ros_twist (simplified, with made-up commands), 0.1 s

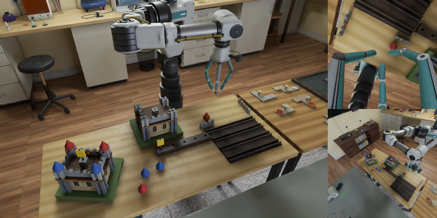R 451 -42 160, 0 2 -100, -24 -97 -2, 34, tips 0 -23 199, 20 12 199, -20 12 199. Base. Camera 1082 -665 720, -69 38 -61, 51 86 -4

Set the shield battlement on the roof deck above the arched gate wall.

twist: {linear: {x: 0.042, y: 0.224, z: -0.027}, angular: {x: -0.02, y: 0.00, z: -0.07}}
gripper: {position: 0.033}
thumb: {thumb_x: 0.000, thumb_y: 0.000, thumb_z: 0.000}
index: {index_x: 0.000, index_y: 0.000, index_z: 0.000}
middle: {middle_x: 0.000, middle_y: 0.000, middle_z: 0.000}
cmd_vel: {linear: {x: 0.000, y: 0.000}, angular: {z: 0.00}}
